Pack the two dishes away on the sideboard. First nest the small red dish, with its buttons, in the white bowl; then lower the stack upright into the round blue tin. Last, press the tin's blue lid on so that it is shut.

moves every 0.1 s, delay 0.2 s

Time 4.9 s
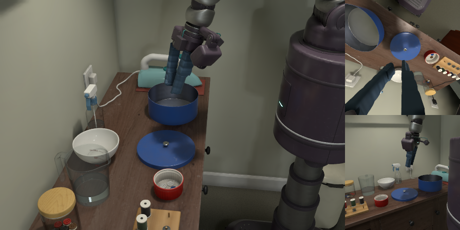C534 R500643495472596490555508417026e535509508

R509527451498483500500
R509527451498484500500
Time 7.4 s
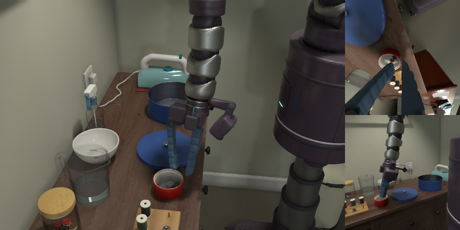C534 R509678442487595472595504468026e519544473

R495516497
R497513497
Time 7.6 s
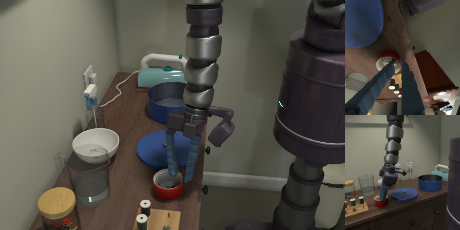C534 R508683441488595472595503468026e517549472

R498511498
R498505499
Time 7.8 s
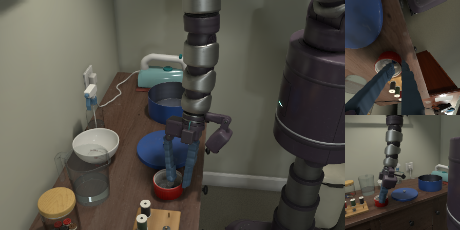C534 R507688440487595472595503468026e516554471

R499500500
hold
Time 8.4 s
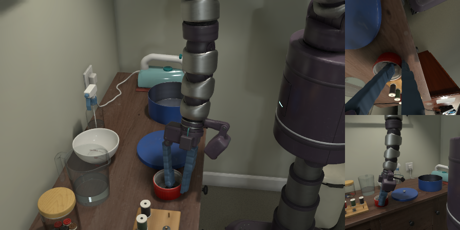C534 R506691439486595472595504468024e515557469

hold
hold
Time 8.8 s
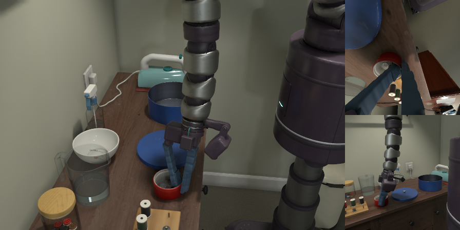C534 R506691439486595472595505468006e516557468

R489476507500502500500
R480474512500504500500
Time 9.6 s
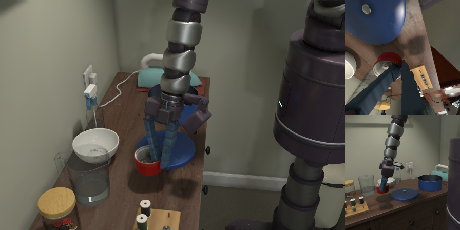C534 R489675449485595473591503459006e514545490

R457492525503507502500e494503494
R454495525503508503500e486503487
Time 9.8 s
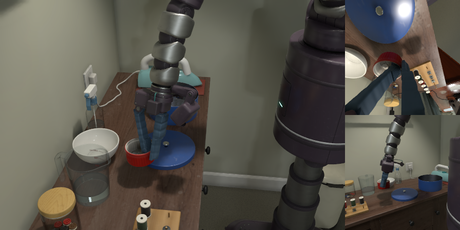C534 R480671454483595473589503454006e515545495

R454499526503507502500e483508485
R454500526502507502500
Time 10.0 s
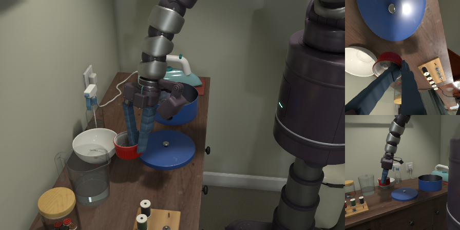C534 R471669459482595474586502449006e515546496

R459499524502507503500
R464497521502506503500
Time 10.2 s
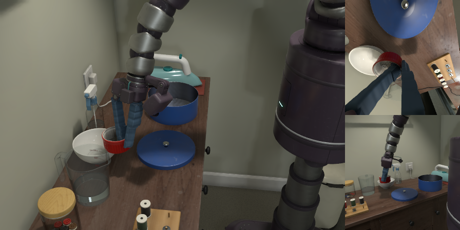C534 R461669464481595475584502445006e512547493

R474498516502504503500
R483498509
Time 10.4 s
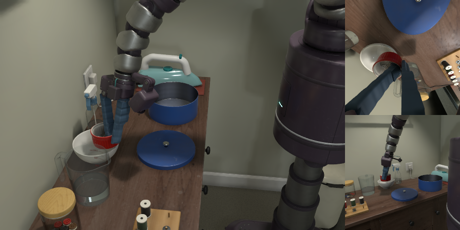C534 R452669469480595476581502441006e508550491

R492498505501502502500
R497497502
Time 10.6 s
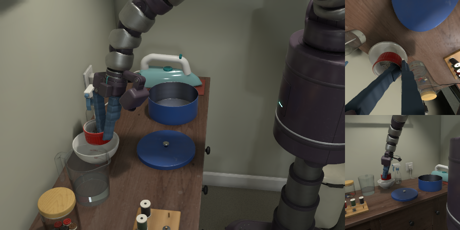C534 R445669472479595478579503439006e505553490

hold
hold
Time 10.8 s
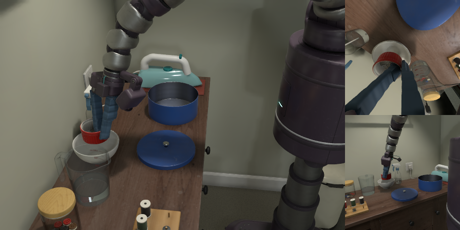C534 R443670473477595479578505438006e505554490

R501507500
R500517500
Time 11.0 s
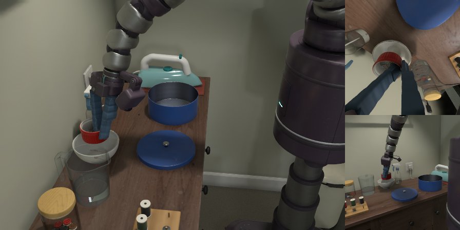C534 R443670473477595479578505437006e505554489

R499523499
R500525500
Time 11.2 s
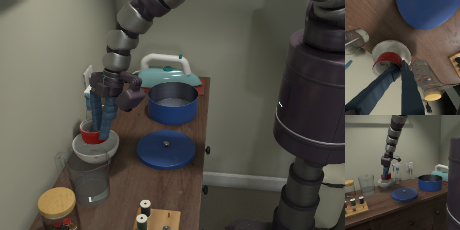C534 R443671473477595479578505438006e504555489

R501521500e498522494
R502514499500500502500
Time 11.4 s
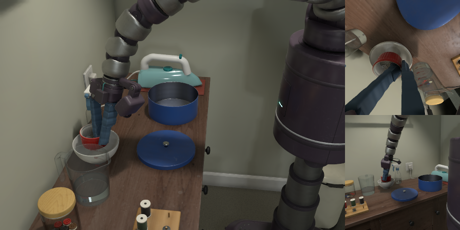C534 R442676473478595479578505438006e503560488

R503511500
R502508500
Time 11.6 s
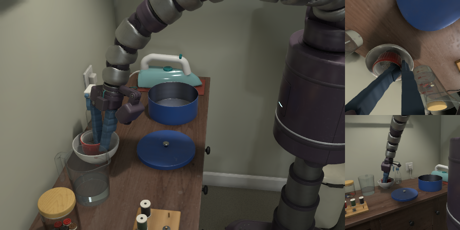C534 R442682473478595479578504438006e502565487

R501504501
R501500500500500500518
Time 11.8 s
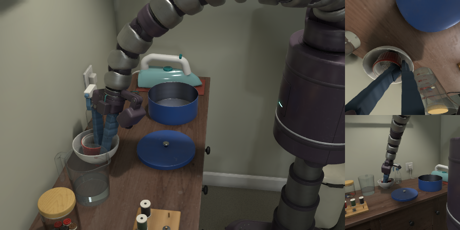C534 R443685472476595479578506438006e502567486

hold
hold
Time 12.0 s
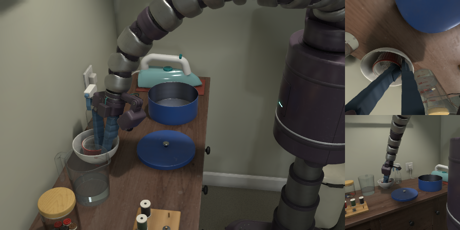C534 R443687472477595479578505438006e502568486

hold
hold
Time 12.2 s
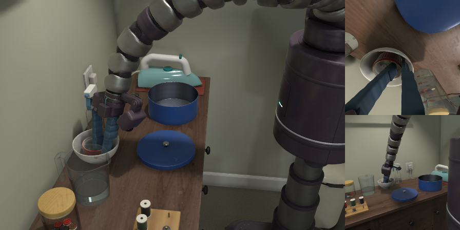C534 R443687472477595479578505438024e502568486

hold
R502494500
R503489500
R504484500500500499500
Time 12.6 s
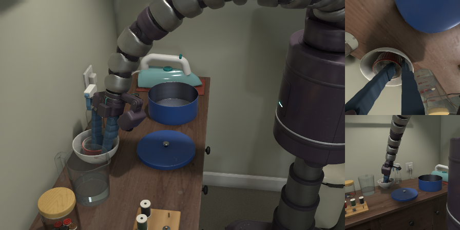C534 R443687472477595479578505438024e502568486

R504481500
R504477501
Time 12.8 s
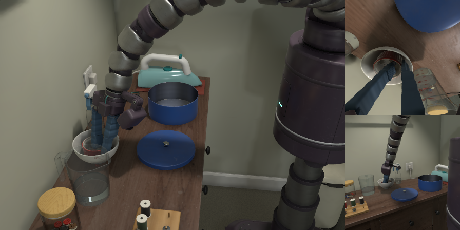C534 R443685472476595479578506438024e502566486

R505474501499500498488
R512479498
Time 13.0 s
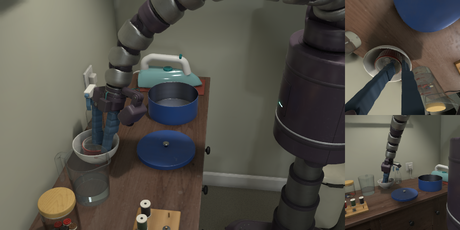C534 R444681472477595479578505438024e503562487

R520488495500499498500e509487501
R520493493500499498500
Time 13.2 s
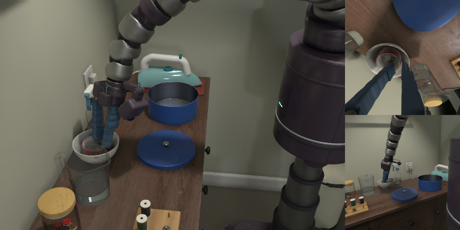C534 R445675472478595478578504438021e504557488

R516497495
R509498497
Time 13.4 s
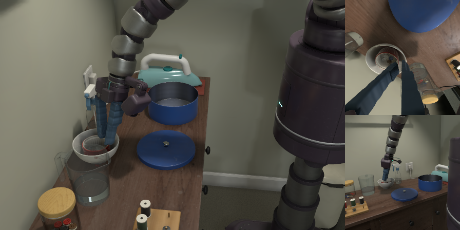C534 R449673470478595478578504438012e507554489

hold
hold
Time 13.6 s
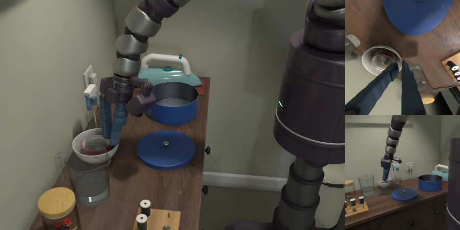C534 R452672469479595478579503438012e508552489

hold
R500504500
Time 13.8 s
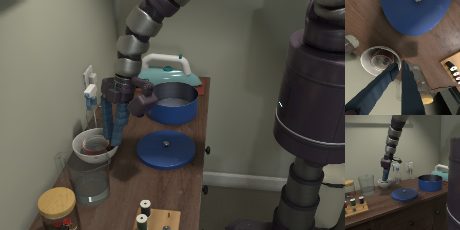C534 R453672469479595478579503438012e508552489

R498511499
R497515498
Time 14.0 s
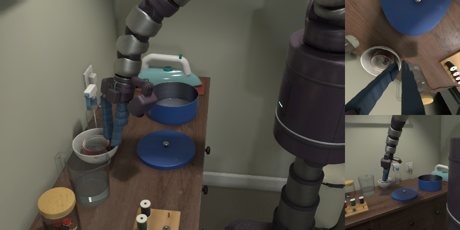C534 R453672469480596478579503438012e508552489

R496515498500500500500
R496513499
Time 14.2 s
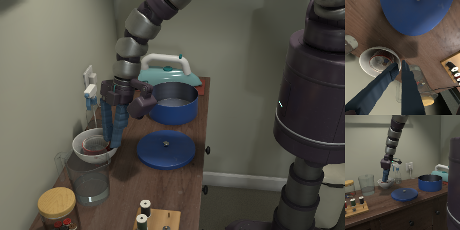C534 R452675468480596478579502438012e507555488

R497510499
R499509499
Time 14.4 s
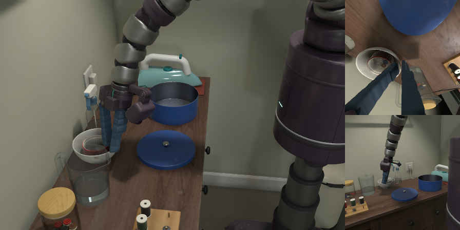C534 R451679468481596478579502438012e505558486

R499507499
R498502500
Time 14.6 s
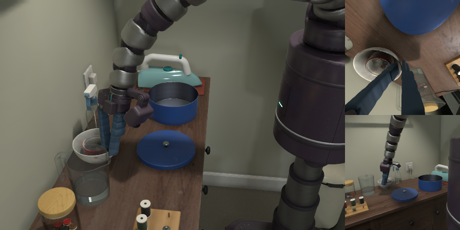C534 R450682467481596478579502438012e504561485

R498499502
hold
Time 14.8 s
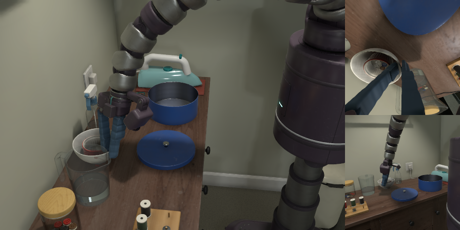C534 R450684467481596478579502438012e504563484

hold
R499498501500500501489
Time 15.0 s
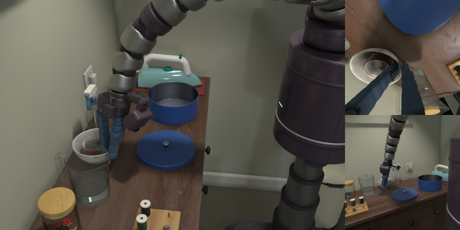C534 R450684467481596478579502438011e504564484

hold
hold
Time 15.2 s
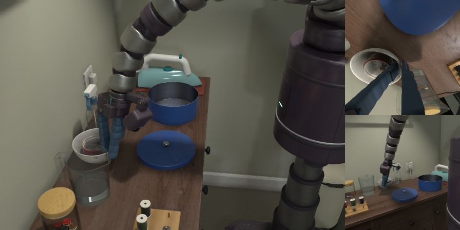C534 R449684467481596478579502438011e504564484

hold
hold
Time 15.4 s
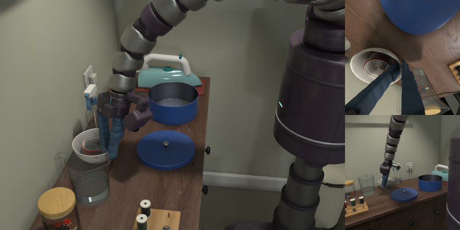C534 R449684467480596478579502438008e504564484

R502498501500500500500
hold
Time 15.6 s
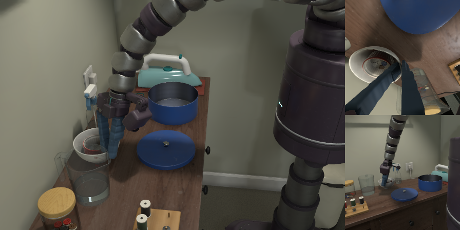C534 R449684467480596478579502438007e504564485

hold
hold
R502489501
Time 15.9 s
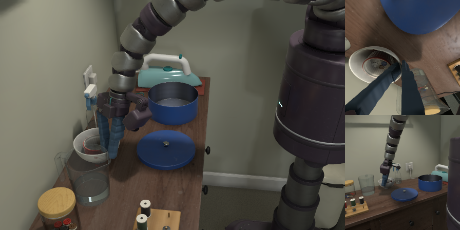C534 R449684467480596478579502439007e504564485

R504480500501501500500e506486498
R508473498502503501500
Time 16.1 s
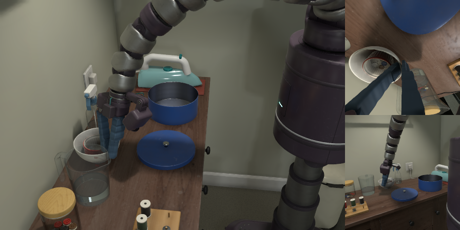C534 R449684467480596478579502439007e504564485

R516472496502506501500
R524471492501508499500
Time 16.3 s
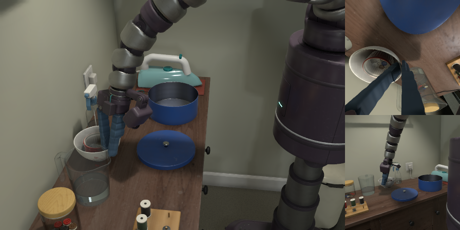C534 R450681467481596478578501438007e505561485

R527472492501509499500e515471509
R527474492501510499500e507468514
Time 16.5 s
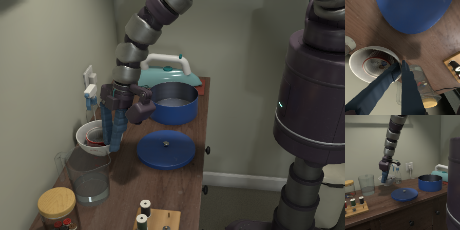C534 R453675466478596480575503434007e509554486

R525475497500511499500e502469515
R525477505499512499500
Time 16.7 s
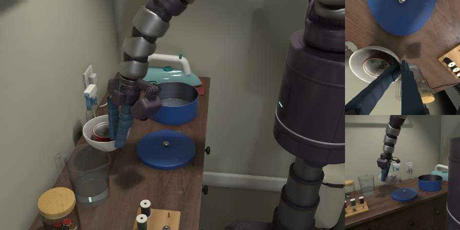C534 R458670464477596483570504429007e513548488

R524479510499512500500
R524482517499511499500
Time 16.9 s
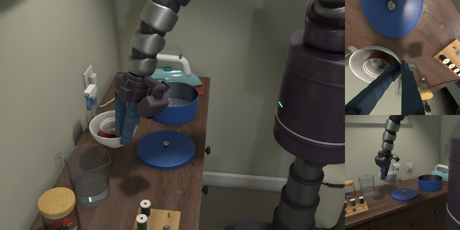C534 R463665462475596485564505423007e514541490

R523486521500510499500
R522488526501511499500
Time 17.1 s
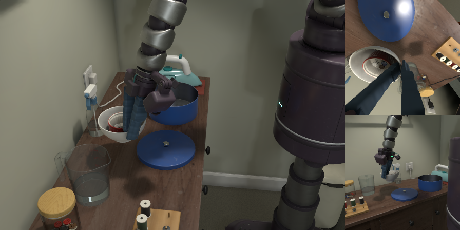C534 R468661464473595486556504417007e515534492

R522490533501511499500
R524492540500512500500
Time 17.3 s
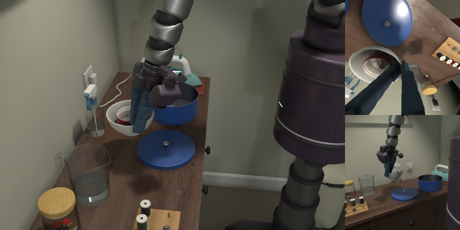C534 R474658468473595488550503413007e516529493

R524495547501512500500
R525498551502512498500
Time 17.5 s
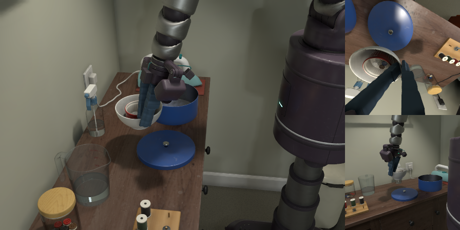C534 R478657475473596490542502409007e518525492

R521497551502512499500
R519497551502513500500e507499516
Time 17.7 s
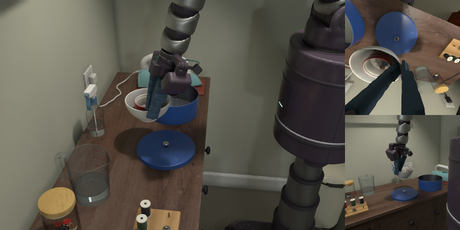C534 R483656485471595491534501406007e521523492

R517497552503513499500
R514498552502513499500
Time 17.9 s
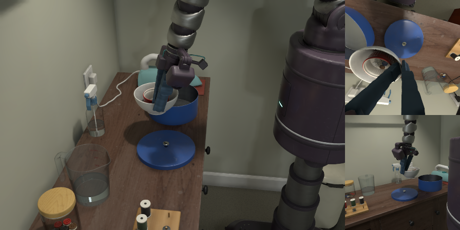C534 R487656496471596493525501403007e523523497

R511498553502514500500
R509497552503515500500
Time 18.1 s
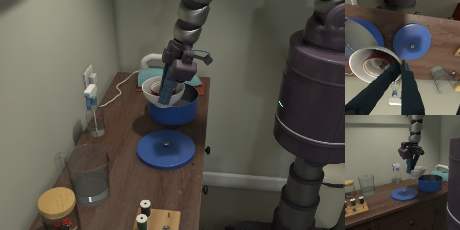C534 R491656507471596497515501401007e524522503

R505497548503515499500
R501497542502513499500
